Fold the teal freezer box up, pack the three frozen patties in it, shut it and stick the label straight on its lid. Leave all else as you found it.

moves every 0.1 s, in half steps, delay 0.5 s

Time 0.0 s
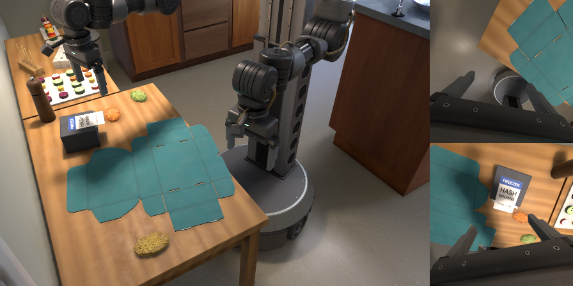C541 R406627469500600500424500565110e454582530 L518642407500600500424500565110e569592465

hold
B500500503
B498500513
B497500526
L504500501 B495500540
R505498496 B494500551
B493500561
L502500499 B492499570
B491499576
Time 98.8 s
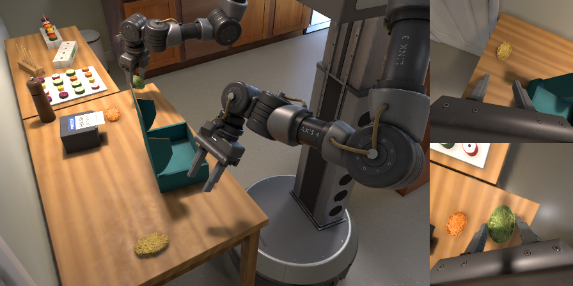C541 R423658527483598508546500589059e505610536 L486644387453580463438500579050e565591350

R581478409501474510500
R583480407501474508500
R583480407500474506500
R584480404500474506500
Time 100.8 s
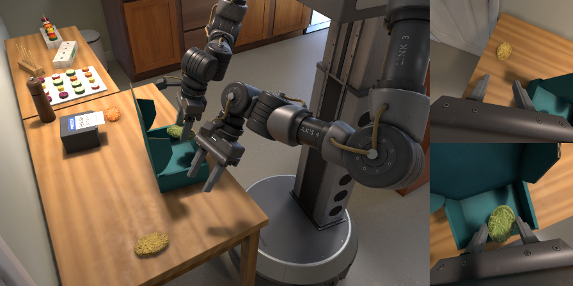C541 R470655440471595491468499595059e507610518 L486644387453580463438500579050e565591350

R499514503
hold
hold
hold
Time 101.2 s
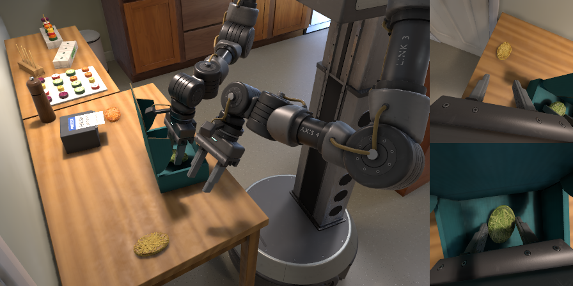C541 R464669435476596487454500589059e515610510 L486644387453580463438500579050e565591350

hold
hold
R506480504501516504500 L487510487495508497500
R515458508502530506500 L472522474491518497500
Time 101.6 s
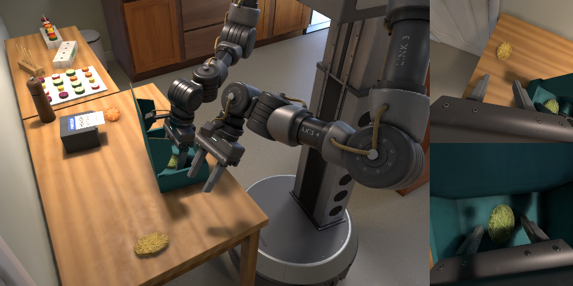C541 R464671435476596487453500588081e515611510 L486644387453580463438500579050e565591350

R525428513501538508500 L452536457491522497500
R531414523501538508500 L440544446493522498536e510510509
R526414546501540508500 L433550438499522498500e504510511
R512428574500540506500 L433550438503524501500e494500502
R494456595499540504500 L443542450508524504500e494494494
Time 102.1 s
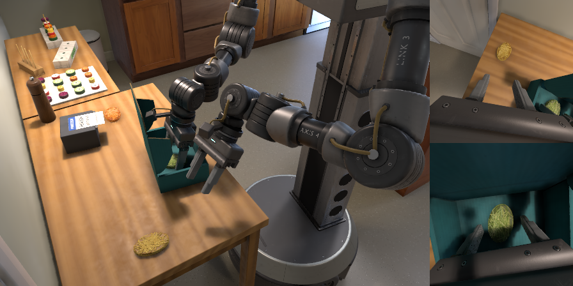C541 R465667436473596490461498592081e513610511 L484646384452580463442503582050e565591350

R478478604499540504500 L456530464508522506500
R471492609499540503500 L477514480506514504500
R468496610497538503500 L491504492503506503500
R466500611496538501500 L500500500
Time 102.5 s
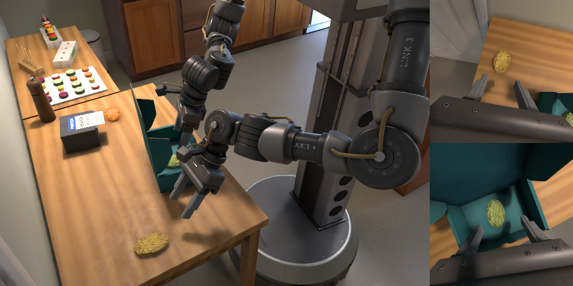C541 R470652444466594498487497599081e496606519 L472655373448580469455505589071e566593352

R462502608496538501505e490484577
R452504601494540500500e503490566
R436506587493540498500
R417510568493538498500
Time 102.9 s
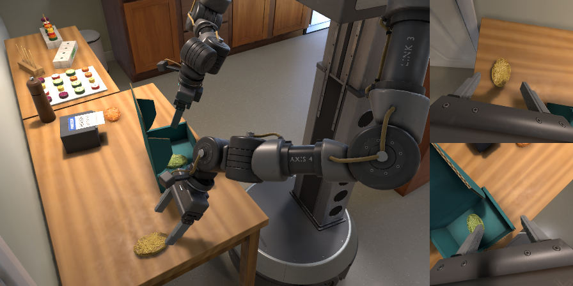C541 R465649465464593506513499599081e487602535 L466659368443579478465500594086e565591351

R404512547494538496500
R392516530494538494500
R389518521494538494500
R389520514493538492500
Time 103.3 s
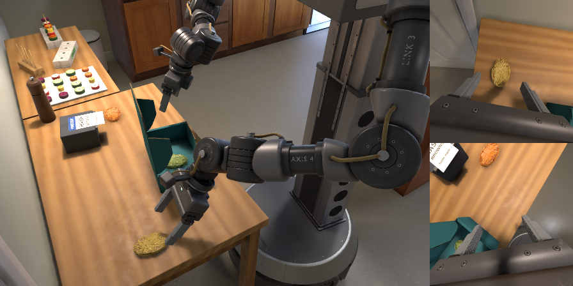C541 R456649484466594511539503592086e488600549 L466659368443579478465500594086e565591351

R386518513493540492500
R390518512492540490500
R391516514492540490500
R412514509492538488500
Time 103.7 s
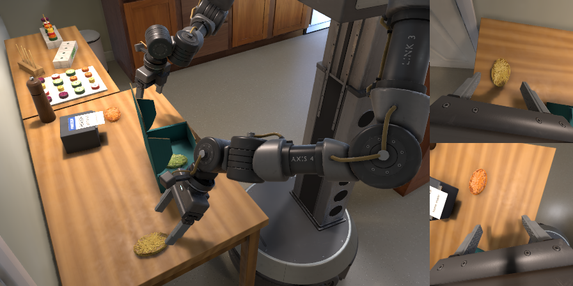C541 R436652492474595514561505579086e494605540 L466659368443579478465500594086e565591351

R435510503494534487500
R465504497495522491500
R486500496
hold
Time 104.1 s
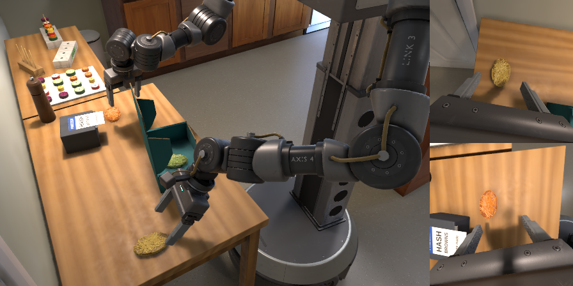C541 R414656495485598515581503559086e488601517 L466659368443579478465500594086e565591351

hold
hold
hold
L492508496503498491500
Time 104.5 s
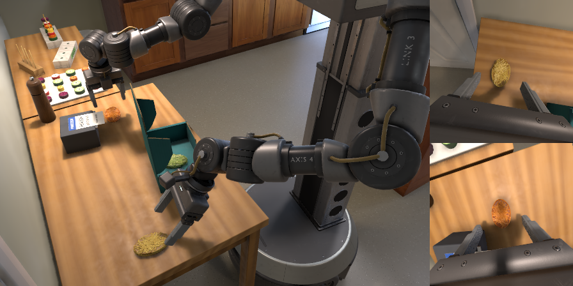C541 R406658496494599513589500545086e479592508 L466660368443579478465500594086e565591351

L485514492507496483500
L473524490509496478500
L469536489509496478500
L465542489508496478500
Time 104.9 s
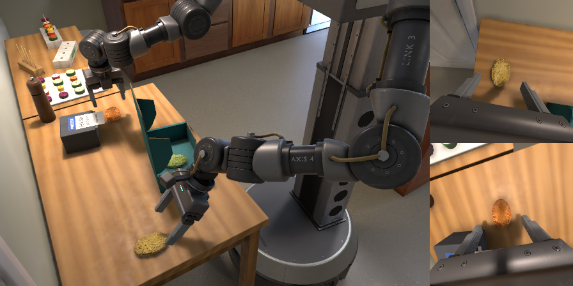C541 R406658495493599513589500545086e479592508 L466659368443579478465500594086e565591351

L469544489508496480500
L478536491
L487528494503498495500
L495516497
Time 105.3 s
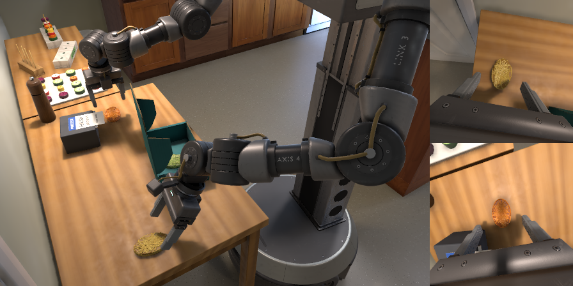C541 R406657495493599513589500545086e479592508 L462664366453587481462500593086e556592356

hold
hold
L499498498500500500496
hold
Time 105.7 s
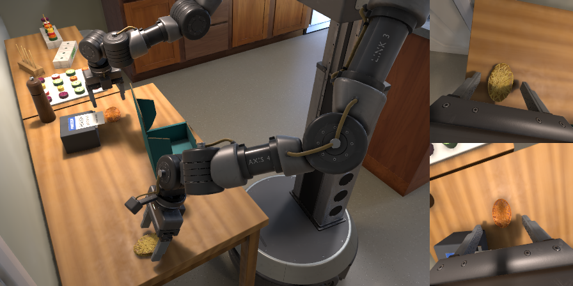C541 R406658495493599513589500545086e479592508 L457672364462591484461500592086e547592361

hold
L502500499500500500496
hold
L501500502500500500496
hold
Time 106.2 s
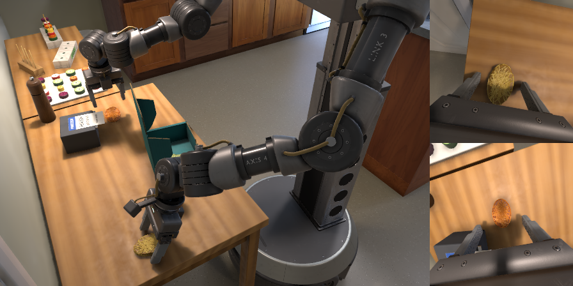C541 R406658495493599513589500545086e479592508 L457672364462591484460500592082e546592362

L500500500500500500496
hold
L500500500500500500496
hold
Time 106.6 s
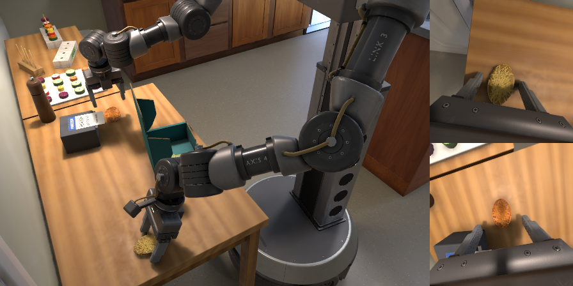C541 R406658495493599513589500545086e479592508 L457672364462591484460500592074e546592362

L500500500500500500496
hold
L500500500498500501496
hold
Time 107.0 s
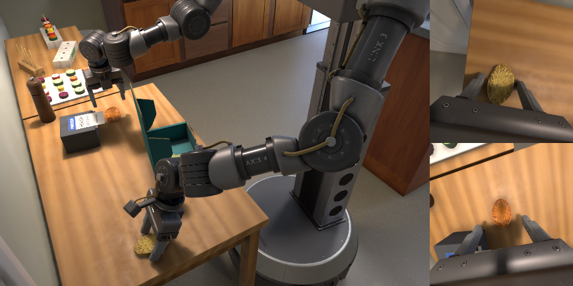C541 R406658495493599513589500545086e479592508 L457672364462591484460500592066e546592362

L501500502500500500496
L500498500
L500498500500500500496
hold
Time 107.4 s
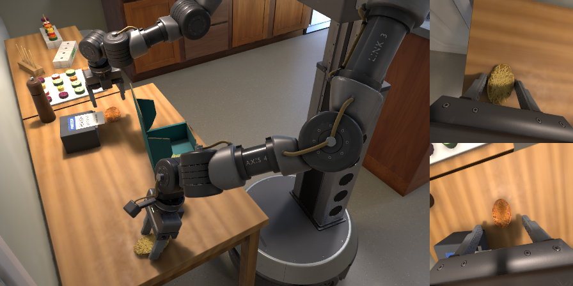C541 R406658495493599513589500545086e479592508 L457672364462591484460500592058e546592362

hold
L500498500
L500486500499500504500
L500468500497500509500
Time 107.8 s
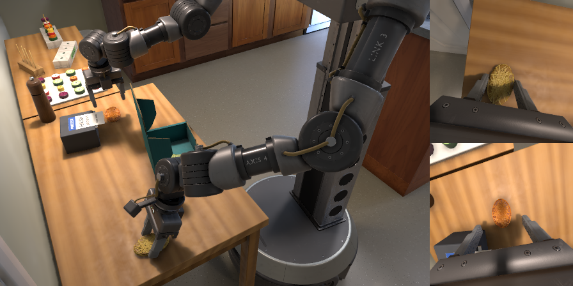C541 R406658495493599513589500545086e479592508 L457672364462591483460500592054e546592362

L502448499494500513500
L503434501494500513500e530492469
L503438501496500512500
L500452500496500512500
L498476501
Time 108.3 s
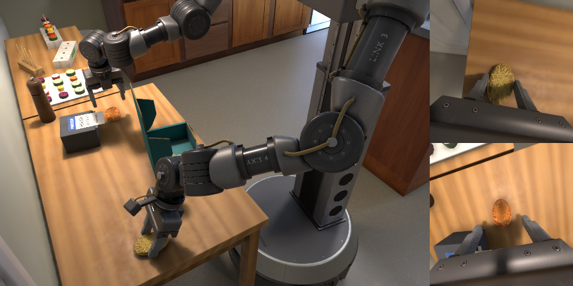C541 R406658495493599513589500545086e479592508 L457670364460590483460500592054e548592360

hold
hold
hold
L513486508499504503500
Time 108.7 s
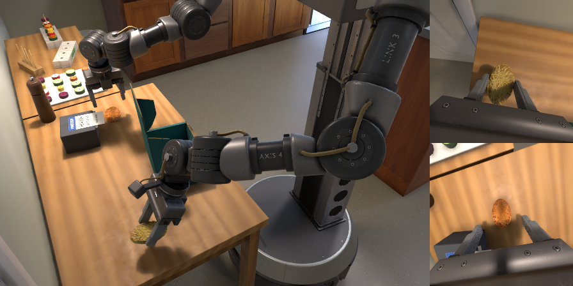C541 R406657495493599513589500545086e479592508 L457658364452585479460500592054e553591355

L530472519496506506500
L557470538496508506500
L581478553496508506500
L594486561497508503500e568502477
L596490565496508501500e562496477
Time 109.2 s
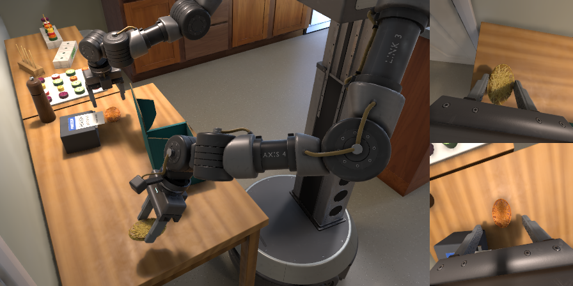C541 R406658495493599513589500545086e479592508 L457657365451585479460500592054e554591355

L594492565498508501500e552492478
L591494571497508499500
L576494580499508498500
L551494595499508496500
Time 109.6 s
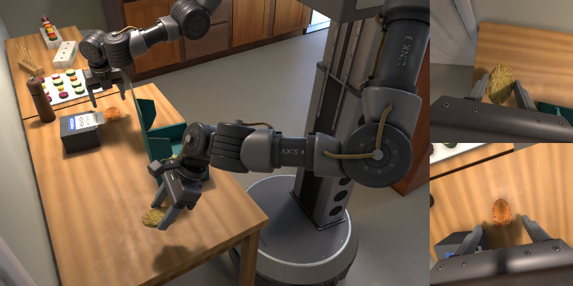C541 R406658495493599513589500545086e479592508 L469652372447582479465501594054e567592350

L514496605500508494500
L485498611499508492500
L466500611501508489500
L459500611502508489500
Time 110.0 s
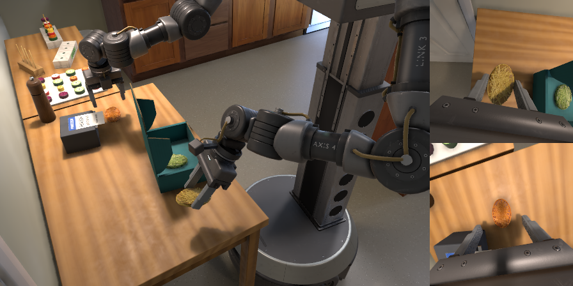C541 R406658495493599513589500545086e479592508 L487650385446582480470503595054e574590347

L461500608504506486500
L457500605503506484500
L450510597504508482500
L441526587506508481500
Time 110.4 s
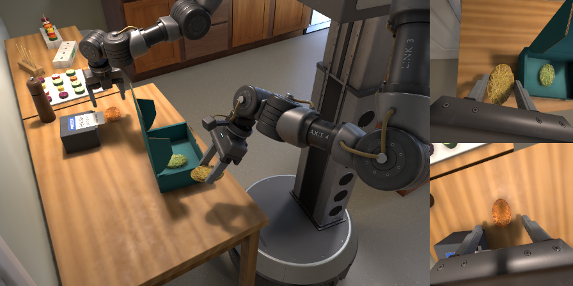C541 R406658495493599513589500545086e479592508 L488650406448584483476504597054e567598359

L434550554506508481500
L433570520506508481500
L446572497508508480500
L466560493508508480500
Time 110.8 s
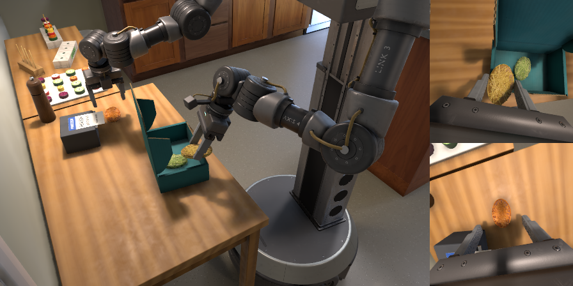C541 R406657495493599513589500545086e479592508 L480650426456589487481505598054e561609385

L485542494
L495526497503502495522
L499512498
hold
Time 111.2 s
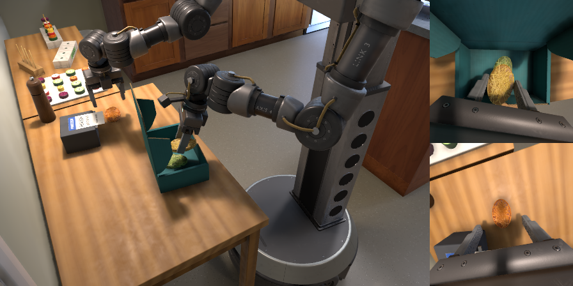C541 R406658496493599513589500545086e479592508 L467660436469595493486503599054e552609404

hold
hold
hold
hold
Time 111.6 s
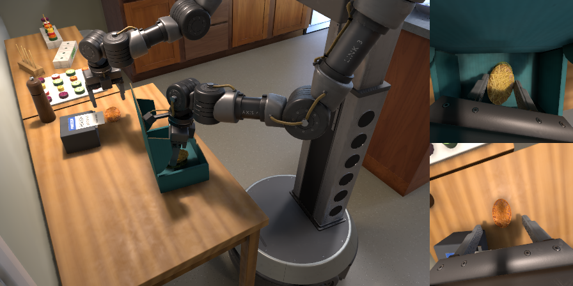C541 R406658495493599513589500545086e479592508 L464668435475597498490500599054e549608407

hold
R499510503497498499500 L509480503497496505500
R497522505495498497500 L521458506497490509500
R499536509492496496500 L539430504496488512500
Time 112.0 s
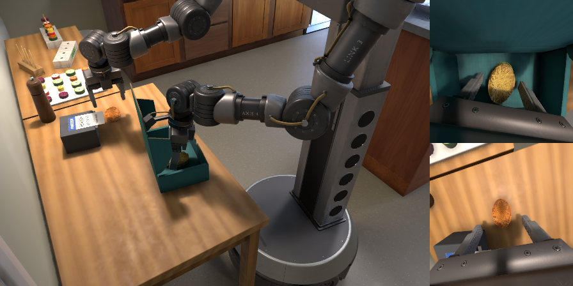C541 R406658495493599513589500545086e479592508 L464668435476597498490500599076e549608407

R499544511492496494500 L550416492498488513500
R499550511492496496500 L559424463498488513500
R496548508492496496500 L559444431498488513500
R497542505 L555468407496488512500
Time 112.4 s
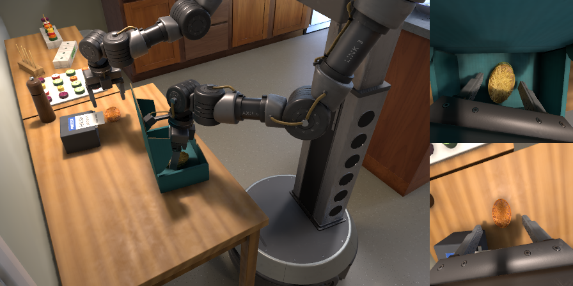C541 R405659496494599512589500546086e479592508 L465666435474596496488501599076e551609405

R498530501498500501496 L549486395496488512500
R500518500 L545496390496488512500
R500504500 L545498388496488514500
R501484502503500503496 L536496389496488514500
